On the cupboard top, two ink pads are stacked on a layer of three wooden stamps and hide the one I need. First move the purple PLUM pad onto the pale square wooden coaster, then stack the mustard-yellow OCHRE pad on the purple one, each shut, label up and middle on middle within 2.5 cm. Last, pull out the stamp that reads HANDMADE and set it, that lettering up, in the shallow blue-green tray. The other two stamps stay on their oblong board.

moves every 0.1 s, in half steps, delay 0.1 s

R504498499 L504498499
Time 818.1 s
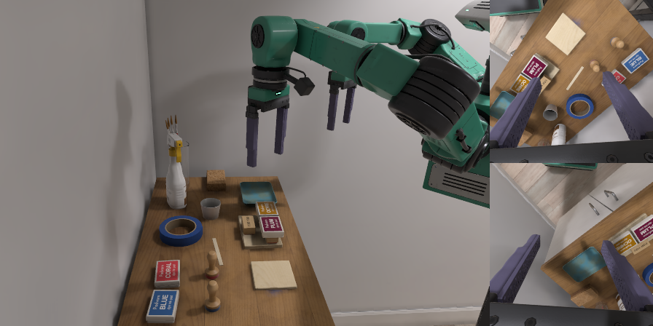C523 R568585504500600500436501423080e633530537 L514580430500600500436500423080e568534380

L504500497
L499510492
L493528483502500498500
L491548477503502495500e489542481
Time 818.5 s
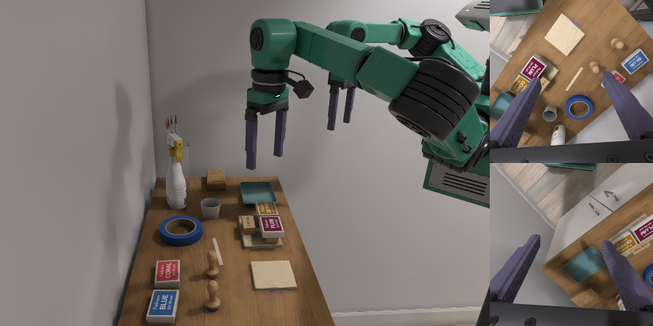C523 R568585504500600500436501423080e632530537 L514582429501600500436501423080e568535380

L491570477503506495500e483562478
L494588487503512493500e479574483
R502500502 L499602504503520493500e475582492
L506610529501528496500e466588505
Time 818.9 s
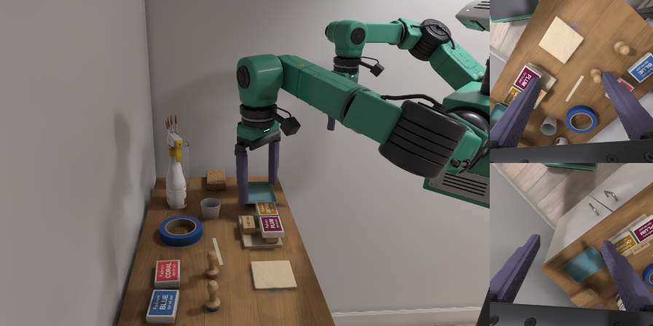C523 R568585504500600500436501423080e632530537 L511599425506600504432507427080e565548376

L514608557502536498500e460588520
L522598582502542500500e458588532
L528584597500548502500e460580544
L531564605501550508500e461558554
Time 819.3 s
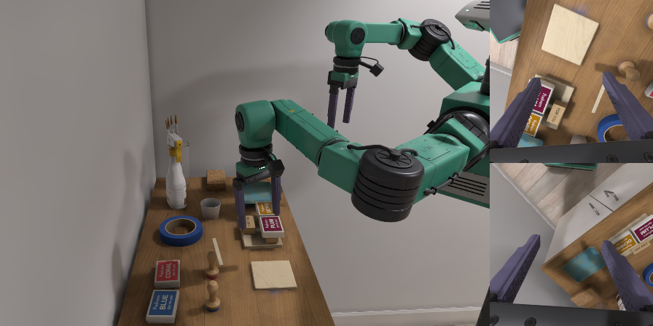C523 R568585505500600500436501423080e633530537 L514623439510600502414510450080e558567379

L533546600502548512500e468546555
L531532588500542512500e473534552
L526518571499534510500e478522546
L519508550501524508500e486512530
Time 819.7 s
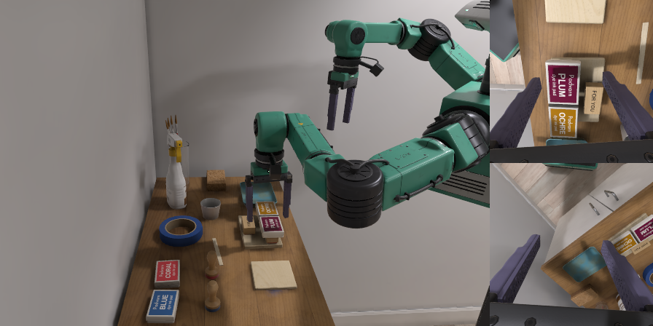C523 R568585505500600500436501423080e632530537 L521632460503600499402503482080e550578391

L512504525503512504500
L505500507502504502500
L504498499
hold
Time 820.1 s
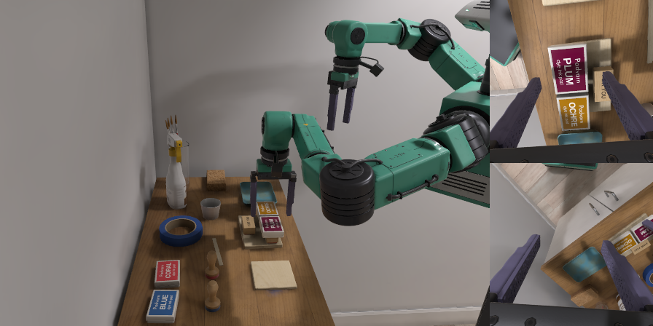C523 R568585504500600500436501423080e632530537 L522633465500600500400500491080e548579395

hold
hold
hold
L504496501
R504498499 L506496499
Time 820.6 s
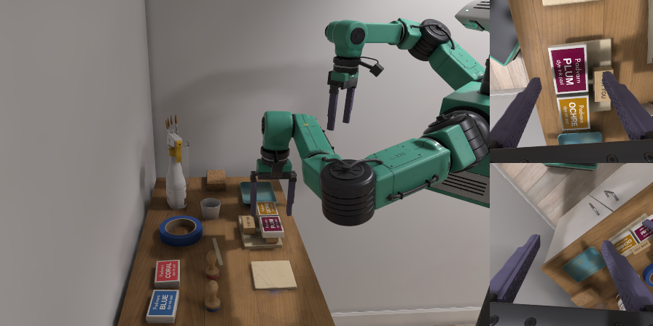C523 R568585505500600500436501423080e632530537 L522633465500600500400500491080e548579395

hold
hold
hold
L502512502
L502526500
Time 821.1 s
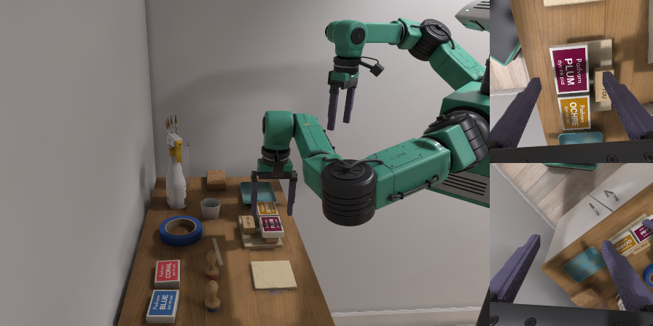C523 R568585504500600500436501423080e632530537 L523633465500600500400500491080e548579395

L502530500
L504528499
L504524499
L504520497
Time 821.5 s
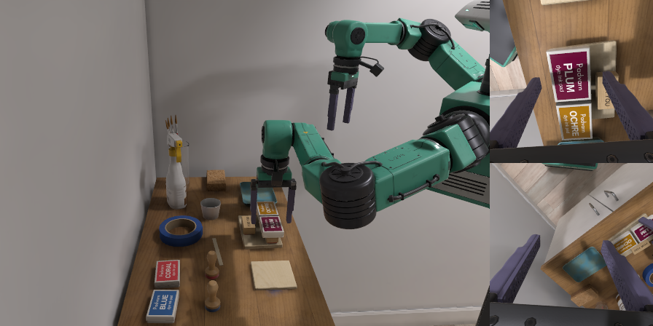C523 R568585504500600500436501423080e632530537 L523640465500600500400501491080e549581395

L502514500
L502508500
L502504500
hold
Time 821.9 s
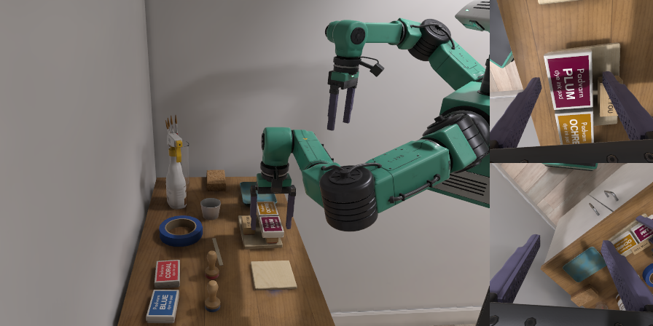C523 R568585504500600500436501423080e632530537 L523643465500600500400500491080e549582395

hold
L504498499500500502460
L504498499500500502460
L502498502500500500460
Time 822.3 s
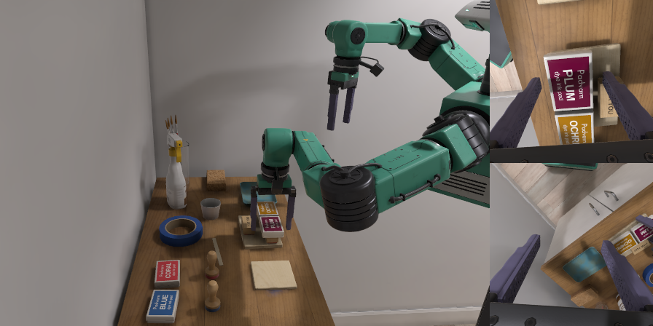C523 R568585504500600500436501423080e632530537 L523644464500600500400500491075e549582394

L502498502500500500460
L502498500500500500490
L502498500498500500490
L502498500498500500490
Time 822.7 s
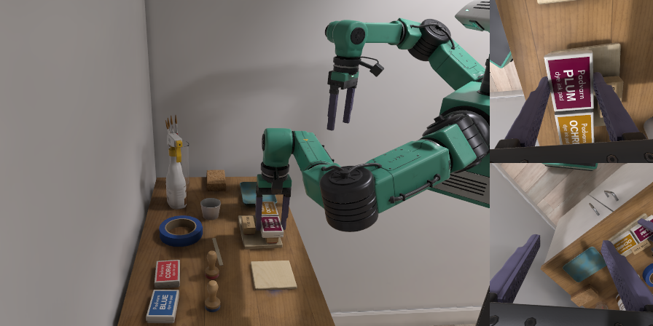C523 R568585504500600500436501423080e632530537 L523644465500600500400500491053e549582395

L504498499500500500500
hold
hold
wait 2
L502476498
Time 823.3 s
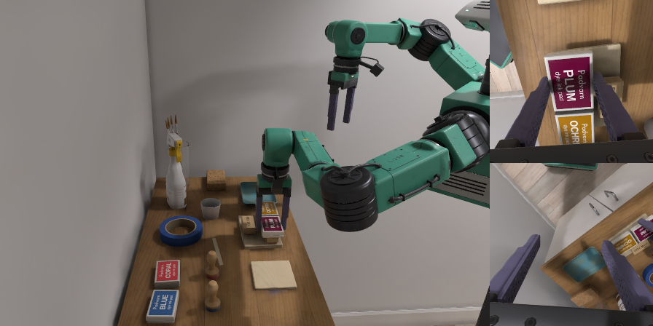C523 R568585504500600500436501423080e632530537 L523644465500600500400500491053e549582395

L503456490
L502456455
L502468419
L501484397
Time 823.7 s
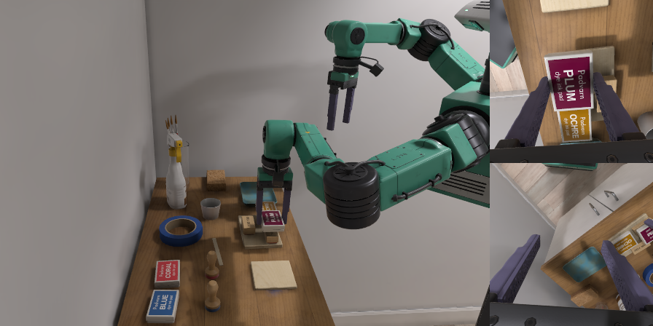C523 R568585505500600500436500423080e632530537 L522637460499600500400499491053e550578391

L501502393
L502520403
L502532419
L500532443
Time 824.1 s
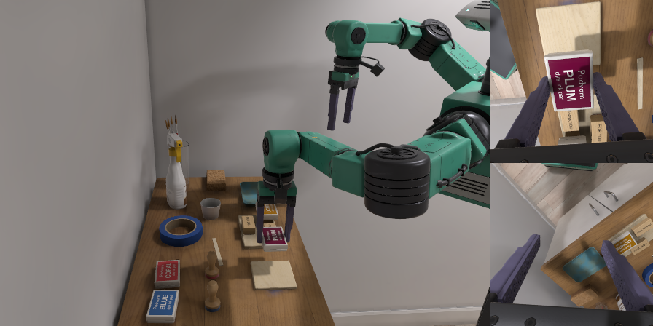C523 R568585504500600500436501423080e632530537 L522637438500600500400500491053e561563376

L501526467
L502514486
hold
hold
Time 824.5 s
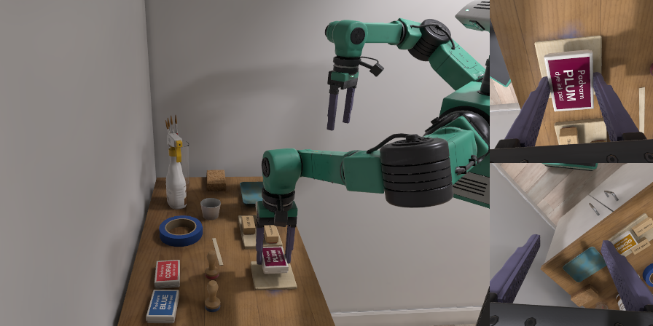C523 R568585505500600500436501423080e632530537 L522643430500600500400500491053e565559373

hold
L504510499
L504522499
L502524502
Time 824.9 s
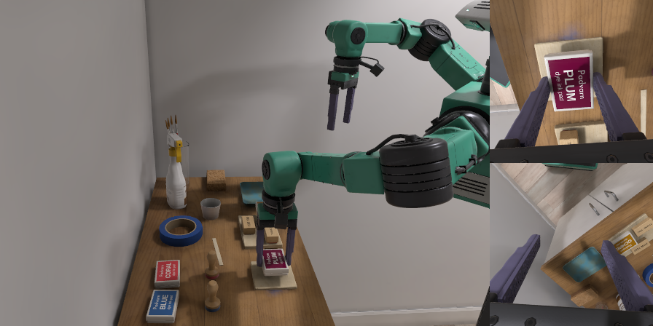C523 R568585504500600500436501423080e632530537 L522645429500600500400500491053e565559373

L504520499500498500500
L504516499
L502510502
hold
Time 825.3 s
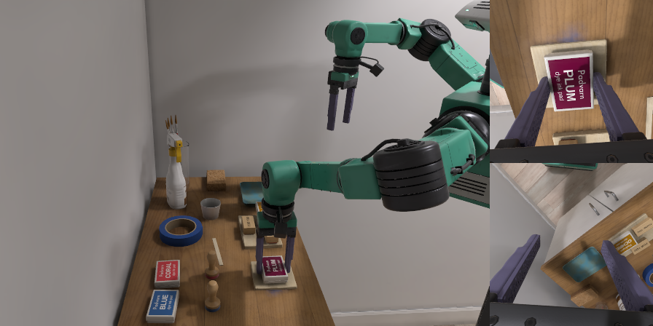C523 R568585504500600500436501423080e632530537 L522650429500600500401500490053e563561374

L502500500500500502527
hold
L504498499500500500500
hold
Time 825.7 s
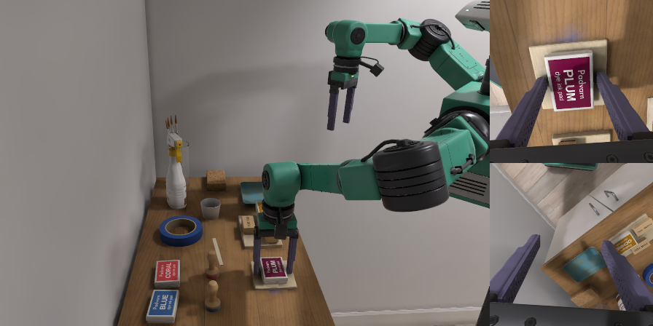C523 R568585504500600500436501423080e632530537 L522650429500600500401500490079e563561374

hold
hold
L502478500
L502456502
L503432506
